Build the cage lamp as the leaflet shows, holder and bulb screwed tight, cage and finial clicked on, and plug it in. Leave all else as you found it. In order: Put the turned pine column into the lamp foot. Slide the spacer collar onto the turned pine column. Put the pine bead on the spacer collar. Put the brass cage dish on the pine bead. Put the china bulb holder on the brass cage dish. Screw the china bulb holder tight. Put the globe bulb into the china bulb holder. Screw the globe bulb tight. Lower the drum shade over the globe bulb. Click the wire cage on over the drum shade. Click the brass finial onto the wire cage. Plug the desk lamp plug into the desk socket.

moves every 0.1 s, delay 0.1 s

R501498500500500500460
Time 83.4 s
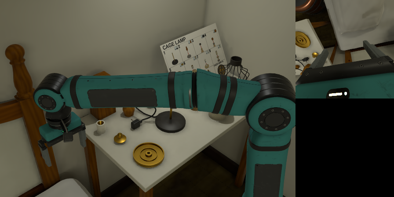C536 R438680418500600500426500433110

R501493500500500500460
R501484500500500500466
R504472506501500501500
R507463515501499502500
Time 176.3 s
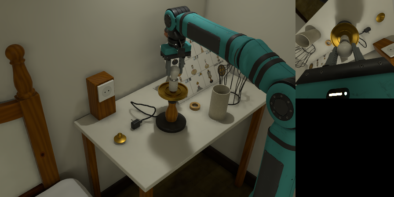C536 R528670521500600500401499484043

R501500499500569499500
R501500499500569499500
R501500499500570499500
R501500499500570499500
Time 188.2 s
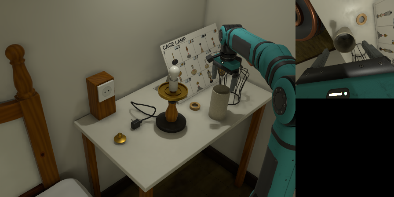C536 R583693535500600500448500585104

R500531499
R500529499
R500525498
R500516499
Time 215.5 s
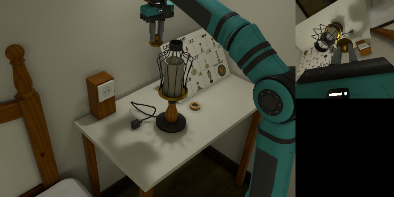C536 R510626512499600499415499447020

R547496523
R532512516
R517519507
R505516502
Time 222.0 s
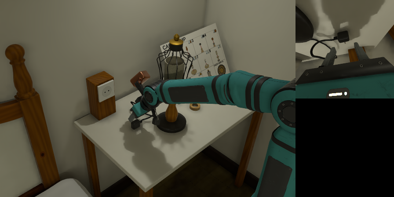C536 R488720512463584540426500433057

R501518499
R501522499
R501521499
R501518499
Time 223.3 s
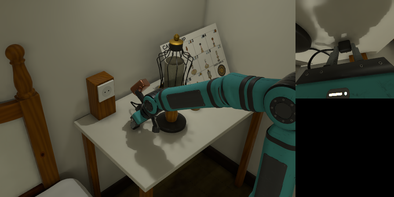C536 R488730512463584540426500433039

R495491502504500501490
R488481504508499501500
R479468507514498502500
R473458509519496502500
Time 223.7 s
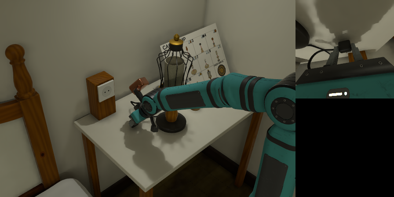C536 R486727513463581544426503432039

R472456509521496502500
R475459508521496501500
R478464506520496500500
R481468505520495499500
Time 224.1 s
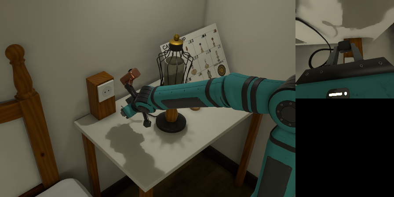C536 R476712516459567562429520432039

R484472504520495498500
R487475503520496497500
R487476502521497495500
R486476502524498490500
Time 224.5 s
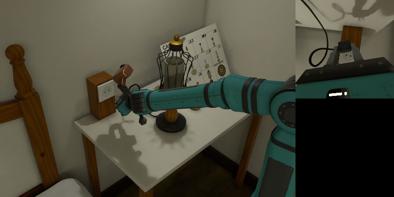C536 R471703518458553574434538435039

R486479502525501485500
R489485502524505479500
R492492502520509476500
R495497502517512473500
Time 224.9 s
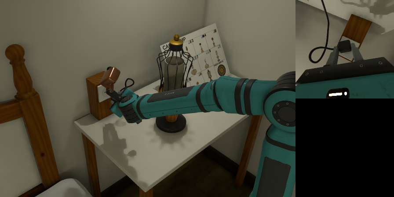C536 R467698518468540586442563449039

R496500502515514473500
R497500502515515472500
R497501502515515473500
R497500502515515472500
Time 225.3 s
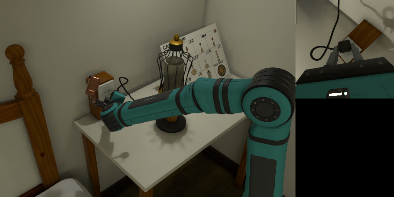C536 R465698519497527596462589474039

R496500501515515473500
R496499501515515474500
R496499500513513477500
R498498500510510481500
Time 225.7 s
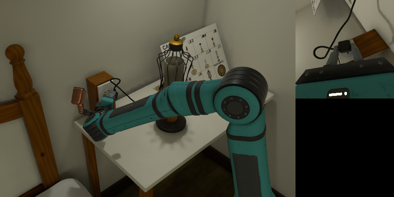C536 R463698520519509598488599494039

R499498500507507487500
hold
hold
hold
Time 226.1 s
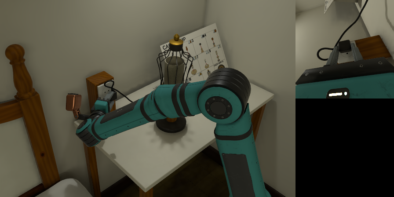C536 R462698520525500597499600500039

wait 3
R502498501
R503498502
hold
hold
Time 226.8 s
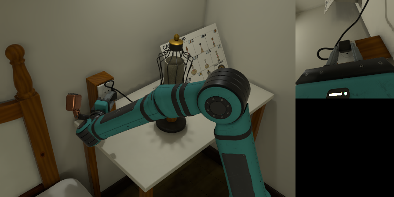C536 R463698520525500597499600500039

hold
R497499503501499499500
R494499506501498499500
R491499509
R492498509
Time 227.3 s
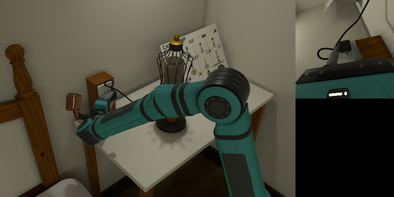C536 R461699521524500597500600500039

R493498509500499500500
R493499509
R493499510500498500500
R492499511
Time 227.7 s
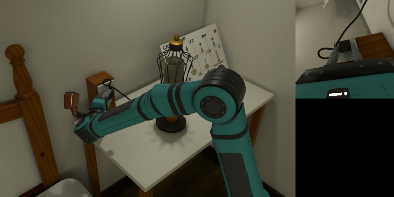C536 R459698524524500597500600500039

R492498510500498500500
R491498511
hold
hold
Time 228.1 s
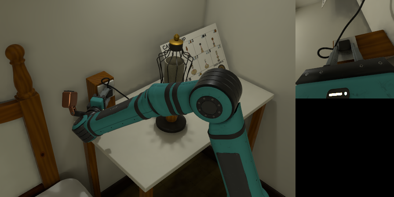C536 R457698526524500597500600500039

R499499504
R501499502501499500500
hold
hold
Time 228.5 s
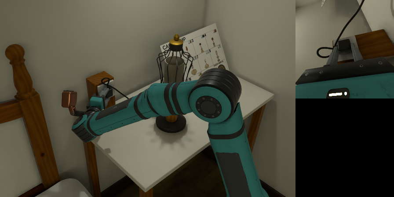C536 R457698526524500597500600500039

R501498502
R501498502500500501500
hold
hold
R501499502500500501519
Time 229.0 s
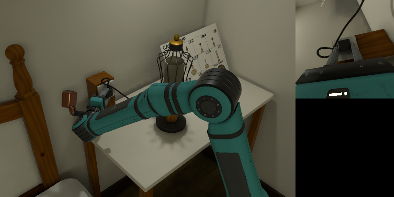C536 R457698526524500597500600500039

hold
hold
hold
R501498498500500500500
R499498491
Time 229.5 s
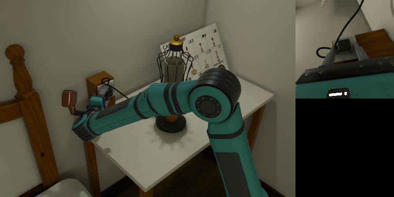C536 R457698527524500597499600500058

R497499482
R494499468
R492499460
R491498460
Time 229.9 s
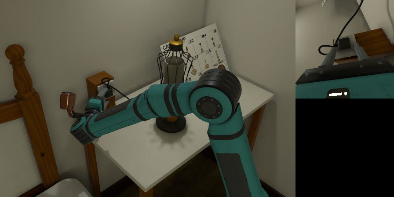C536 R455698522524500597500600500058

R493498469
R497499482
hold
hold
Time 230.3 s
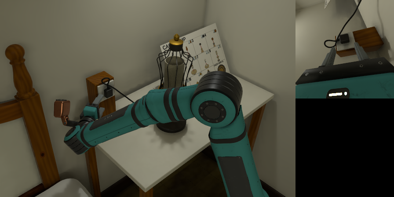C536 R453698510524500597500600500058

hold
hold
hold
hold
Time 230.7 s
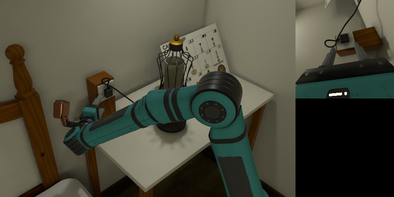C536 R453698510524500597500600500058

hold
hold
hold
hold
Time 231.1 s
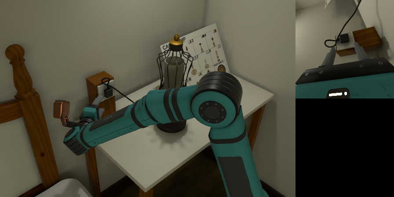C536 R453698510524500597500600500058

done
